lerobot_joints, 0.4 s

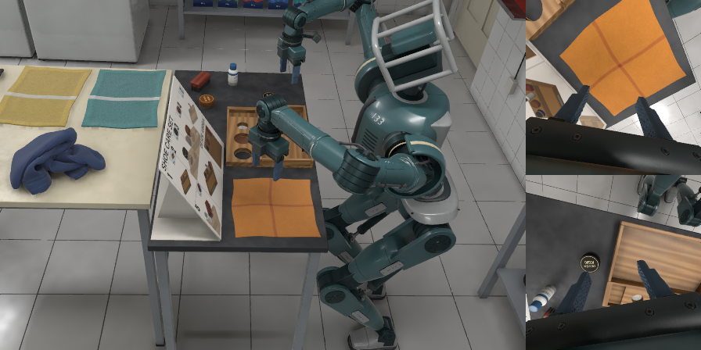R joints -14 120 32 119 122 -89 14, 346 -313 160, 0 0 -100, -44 90 0, 71. L joints 129 38 -114 102 -60 86 -80, 433 165 149, 0 0 -100, -69 73 -1, 71. Torso joints 254. Base. Camera 518 1301 1162, -5 -74 -67, -100 2 6
{"right_j1.pos": -13.8, "right_j2.pos": 119.6, "right_j3.pos": 31.8, "right_j4.pos": 118.7, "right_j5.pos": 122.3, "right_j6.pos": -88.9, "right_j7.pos": 14.2, "right_grip.pos": 65, "left_j1.pos": 129.5, "left_j2.pos": 38.2, "left_j3.pos": -113.9, "left_j4.pos": 102.0, "left_j5.pos": -60.2, "left_j6.pos": 86.4, "left_j7.pos": -80.2, "left_grip.pos": 65, "t1.pos": 254.1, "forward.pos": 0.0, "left.pos": 0.0, "turn_left.pos": 0.0}

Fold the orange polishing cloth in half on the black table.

{"right_j1.pos": -10.1, "right_j2.pos": 117.7, "right_j3.pos": 34.4, "right_j4.pos": 124.0, "right_j5.pos": 125.1, "right_j6.pos": -91.9, "right_j7.pos": 8.7, "right_grip.pos": 54, "left_j1.pos": 131.1, "left_j2.pos": 44.5, "left_j3.pos": -119.9, "left_j4.pos": 107.5, "left_j5.pos": -62.8, "left_j6.pos": 83.4, "left_j7.pos": -66.2, "left_grip.pos": 55, "t1.pos": 254.9, "forward.pos": -0.1, "left.pos": 0.1, "turn_left.pos": 0.0}
